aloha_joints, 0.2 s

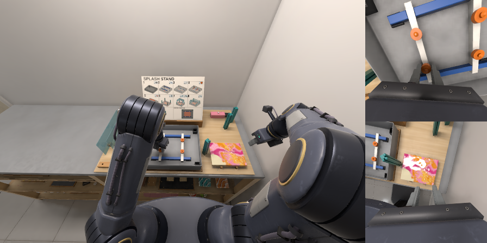R joints -81 27 -118 115 23 58 -62, 360 -332 260, 25 6 -97, 26 -97 0, 32. L joints -45 53 -48 108 27 38 -34, 441 137 55, 0 0 -100, -36 -93 0, 24. Torso joints 577. Base. Head 0 47. Camera 52 -1 731, 68 0 -73, 0 -100 0
[-0.778, 0.922, -0.834, 1.878, 0.474, 0.657, -0.591, 0.22, -1.409, 0.475, -2.062, 2.005, 0.405, 1.012, -1.083, 0.29, 0.577, 0.000, 0.000, 0.000, -0.001, 0.820]

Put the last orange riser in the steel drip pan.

[-0.773, 0.921, -0.833, 1.879, 0.473, 0.654, -0.595, 0.00, -1.409, 0.475, -2.061, 2.005, 0.405, 1.012, -1.082, 0.29, 0.577, 0.000, 0.000, 0.000, -0.001, 0.820]
